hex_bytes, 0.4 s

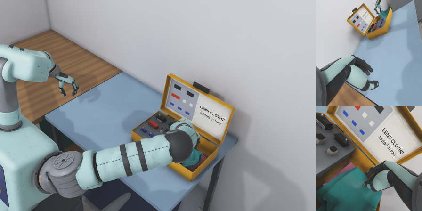R 193 1029 933, -1 100 -1, 69 1 72, 0, tips 11 37 103, 22 41 104, 3 46 105. L -364 998 1215, 1 100 -8, -99 0 -16, 26, tips 13 -20 105, 18 -59 105, 4 -59 105. Base. Camera 1910, 4 65 76, 100 -6 0

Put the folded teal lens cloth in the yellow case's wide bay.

7F992884E8558077CAFFF800800800800800800800800800800800800800800800ABE800800800800800800800800800800800800
